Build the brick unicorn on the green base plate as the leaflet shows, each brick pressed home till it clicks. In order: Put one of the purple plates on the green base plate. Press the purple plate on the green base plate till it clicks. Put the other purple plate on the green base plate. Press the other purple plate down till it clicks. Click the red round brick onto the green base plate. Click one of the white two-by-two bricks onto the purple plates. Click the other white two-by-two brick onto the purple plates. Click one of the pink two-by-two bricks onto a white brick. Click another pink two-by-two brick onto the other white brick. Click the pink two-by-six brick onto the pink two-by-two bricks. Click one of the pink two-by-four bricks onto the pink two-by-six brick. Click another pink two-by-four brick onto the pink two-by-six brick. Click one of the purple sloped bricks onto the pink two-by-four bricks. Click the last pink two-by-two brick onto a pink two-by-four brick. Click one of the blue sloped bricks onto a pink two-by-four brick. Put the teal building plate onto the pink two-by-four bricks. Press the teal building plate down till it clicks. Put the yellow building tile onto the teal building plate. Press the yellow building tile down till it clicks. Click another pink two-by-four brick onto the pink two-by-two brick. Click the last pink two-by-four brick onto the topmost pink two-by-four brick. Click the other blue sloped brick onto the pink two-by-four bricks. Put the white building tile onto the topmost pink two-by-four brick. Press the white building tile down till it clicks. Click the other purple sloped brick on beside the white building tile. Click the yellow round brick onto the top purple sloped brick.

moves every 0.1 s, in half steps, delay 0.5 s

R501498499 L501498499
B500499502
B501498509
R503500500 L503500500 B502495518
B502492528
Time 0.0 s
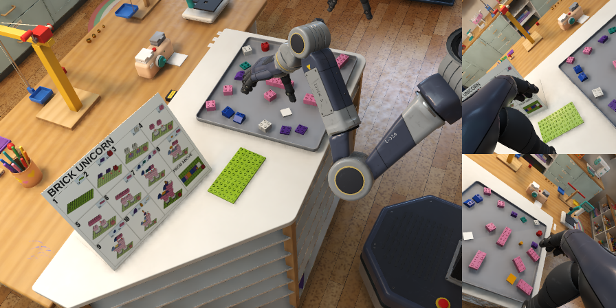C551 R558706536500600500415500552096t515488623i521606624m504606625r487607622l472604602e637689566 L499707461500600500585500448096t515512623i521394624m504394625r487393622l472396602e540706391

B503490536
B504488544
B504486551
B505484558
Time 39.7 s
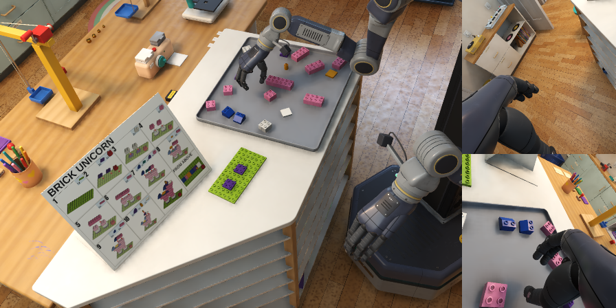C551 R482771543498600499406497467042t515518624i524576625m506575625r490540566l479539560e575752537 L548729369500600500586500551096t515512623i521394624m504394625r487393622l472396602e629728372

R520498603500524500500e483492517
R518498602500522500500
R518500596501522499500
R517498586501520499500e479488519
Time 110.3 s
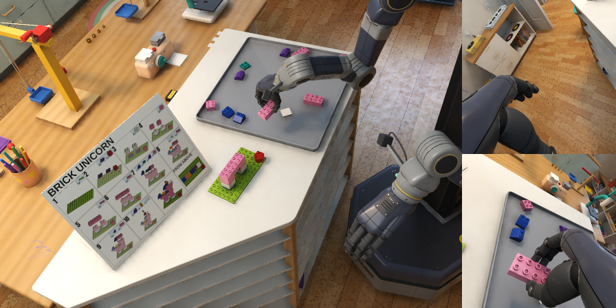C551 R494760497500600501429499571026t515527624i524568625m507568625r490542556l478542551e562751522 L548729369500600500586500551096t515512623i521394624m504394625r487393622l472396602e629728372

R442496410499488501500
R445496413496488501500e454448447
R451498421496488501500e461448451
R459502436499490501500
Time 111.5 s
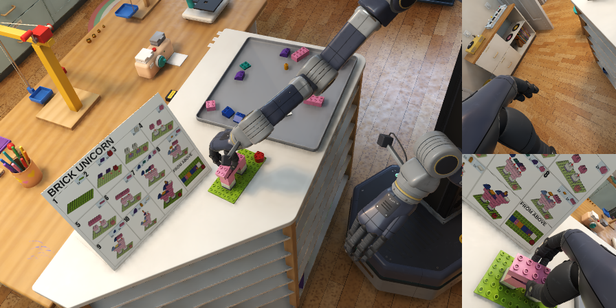C551 R462762447500600501416499554026t515527624i524568625m507568625r490542556l478542551e532727494 L548729368500600500586500552096t515512623i521394624m504394625r487393622l472396602e629728372

R503500506487500510500
R503500508475502517500
R504502507480502514500
R501504504
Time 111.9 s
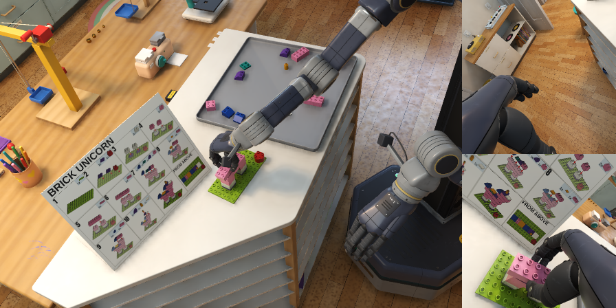C551 R462763447499600500416499554026t515527624i524568625m507568625r490542556l478542551e532727494 L548729368500600500586500551096t515512623i521394624m504394625r487393622l472396602e629728372

R500504500
R501506501
hold
hold
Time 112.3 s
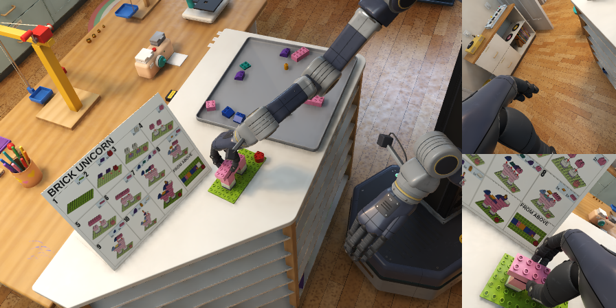C551 R462763447492599489416499555026t515527624i524568625m507568625r490542556l478542551e535732499 L548729368500600500586500551096t515512623i521394624m504394625r487393622l472396602e629728372

hold
R504502501500498497500
hold
hold
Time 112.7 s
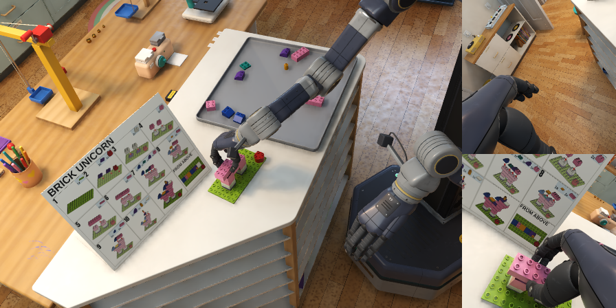C551 R462764447490599488416498555026t515527624i524568625m507568625r490542556l478542551e536734500 L548729368500600500586500551096t515512623i521394624m504394625r487393622l472396602e629728372

R503504500t503523493i499488497m499489496r500501500
R503508500t504527490i498486496m499486495
R501512501t504528490
R503516503
R503520503i498485496
R501524501
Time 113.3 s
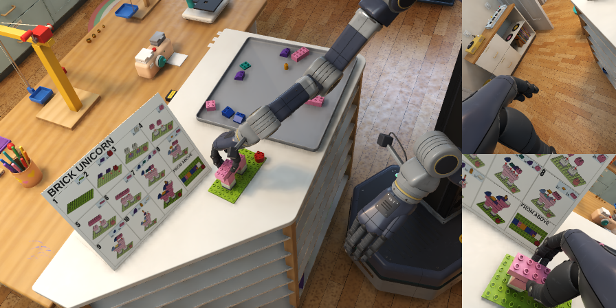C551 R462764447491599488416499554026t515527624i524568625m507568625r490542556l478542551e536734500 L548729368500600500586500551096t515512623i521394624m504394625r487393622l472396602e629728372

R501528501
R503528503
Rt503528490i498486496
hold
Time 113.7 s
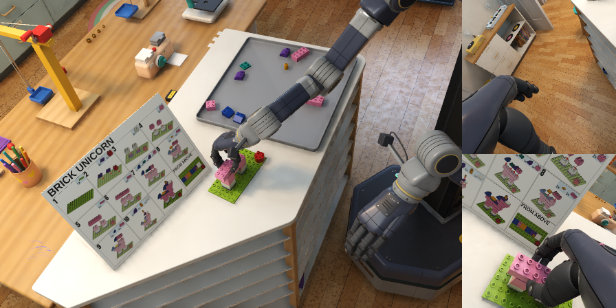C551 R462765447490599487416498554026t516527624i524568625m506568625r490543556l478542551e536734500 L548729369500600500586500551096t515512623i521394624m504394625r487393622l472396602e629728372

hold
R503512503t501515496i499493498m500493498
R503500503t501500500i501500500m500500501
R501498501t500498500i500501500m500501500
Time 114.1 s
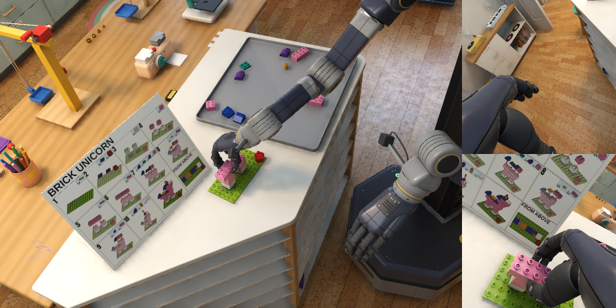C551 R462765447489599487416498554025t516527624i524568625m506568625r490543556l478542551e537734500 L548729369500600500586500552096t515512623i521394624m504394625r487393622l472396602e629728372

Rt500498500i500503500m500502500
Rt500497500i500504500m500504499
R504498501i500503500
Rt500497500i500501500m500502500r500499501l500500501
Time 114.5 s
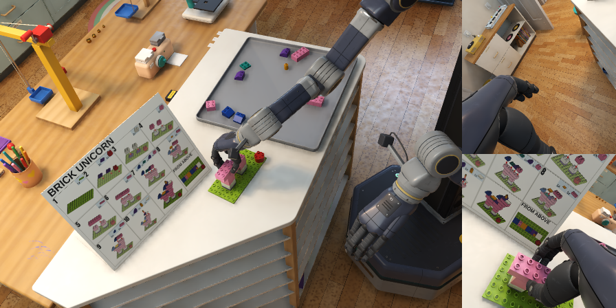C551 R462765447490599488416498554026t515527624i523568625m507568625r490543556l478542551e536734500 L548729368500600500586500552096t515512623i521394624m504394625r487393622l472396602e629728372

R501494501t500496500i500503500m500503500r500498503l500498504
R500474503t500496500r500497504l500499503
R503456508m500502500r500499506l501498505
R515458534500502500500r500499505l500500503
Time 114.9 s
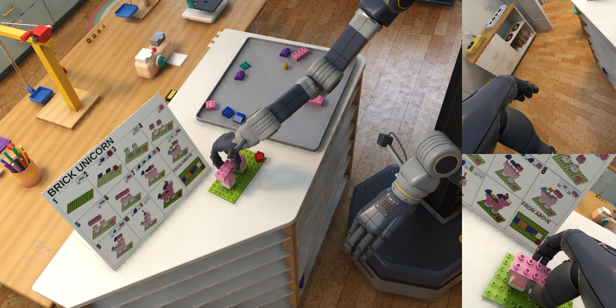C551 R462765447491599488416499554033t515523624i524572625m507572625r490543556l478542551e536734500 L548729368500600500586500551096t515512623i521394624m504394625r487393622l472396602e629728372

R529472565500504500500t500500501i500501500r500500505l501499505
R541492587500506500500t500505500i500498500m500499500l501500503e530540555
R544504598500506500500t500502500m500498501e543544562
R545506603500506500500t500505499m500498500e553544557
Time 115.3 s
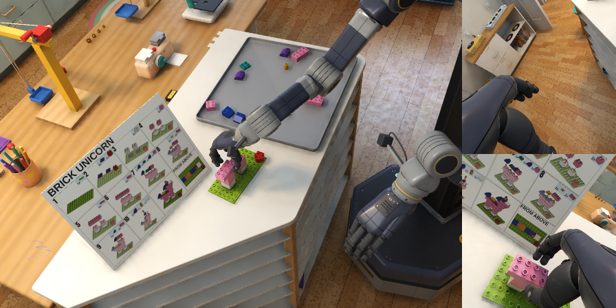C551 R462762447491599488416499554041t515519624i524575625m507575624r490540560l478540554e536734500 L548729368500600500586500552096t515512623i521394624m504394625r487393622l472396602e629728372

R547504601500506500500t500499500m500499500
R547504601500506500500
R547502601500508500500
R547502601501508499500
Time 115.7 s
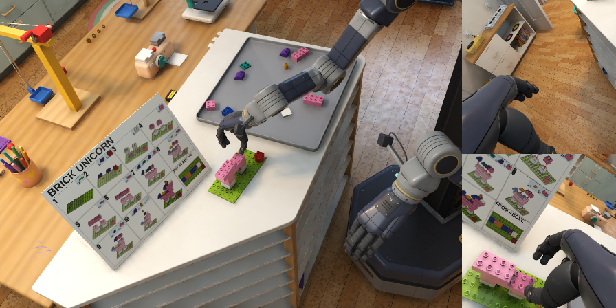C551 R469757461490599488418499557039t515521624i524575625m507575625r490540566l479539559e539739507 L548729369500600500586500551096t515512623i521394624m504394625r487393622l472396602e629728372

R545502603501506499500
R545500603500506500500
R545500600500506500500
R545500600500506500500
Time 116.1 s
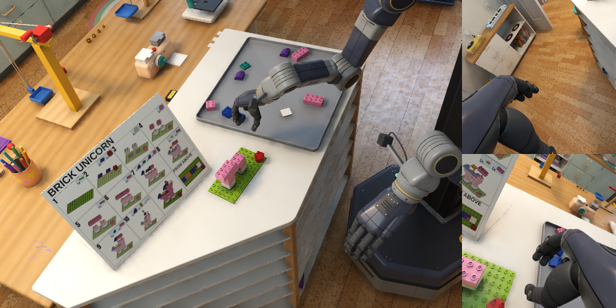C551 R479758484489599488420499561037t515521624i524573625m507573625r490540566l479539559e553748519 L548729369500600500586500551096t515512623i521394624m504394625r487393622l472396602e629728372

R547500601500508500500
R547500601500508500500
R547502601500506500500
R547504601500506500500
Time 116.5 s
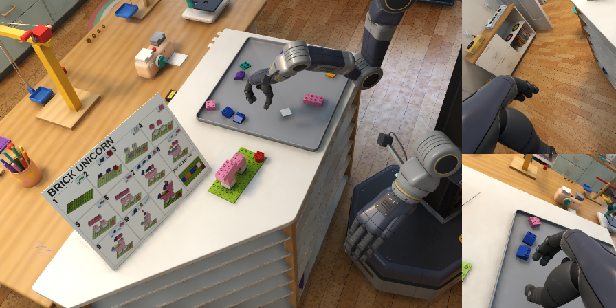C551 R488758506489599488424499564038t515521624i524573625m507573625r490540566l479539559e570753523 L548729369500600500586500551096t515512623i521394624m504394625r487393622l472396602e629728372

R547504601500506500500
R544504601500506500500
R544508601500508500500
R547510601500508500500
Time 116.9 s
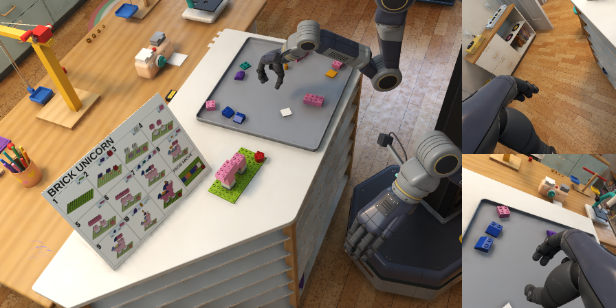C551 R498758528488599488427499568038t515521624i524573625m507573625r490540566l479539559e586755521 L548729369500600500586500551096t515512623i521394624m504394625r487393622l472396602e629728372

R545514600500506500500
R545522597500506500500
R542528594500506500500
R538534582500506500500
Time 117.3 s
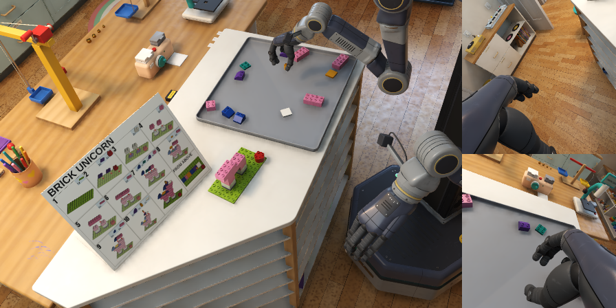C551 R508759550488598488430500571038t515521624i524573625m507573625r490540566l479539559e593754516 L548729369500600500586500551096t515512623i521394624m504394625r487393622l472396602e629728372

R531536566503506500500
R523530551
R516520535500502500500
R510510518
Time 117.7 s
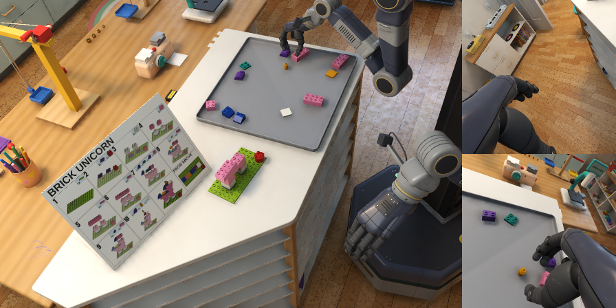C551 R518764571487598488434500575038t515521624i524573625m507573625r490540566l479539559e591754514 L548729369500600500586500551096t515512623i521394624m504394625r487393622l472396602e629728372

hold
hold
hold
hold
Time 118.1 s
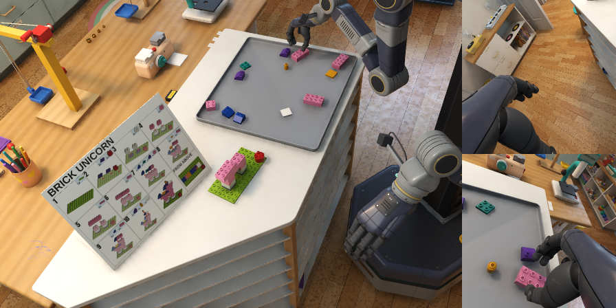C551 R523770585487599489436500577038t515521624i524573625m507573625r490540566l479539559e588754514 L548729369500600500586500551096t515512623i521394624m504394625r487393622l472396602e629728372

R501500501
R501512501
R500532500500502500500
R500544500t500502500
R500546500t501508499i500497500m500497500r500500499l500500499
R503536500t500502500i500499500m500499500r499500500l500499500
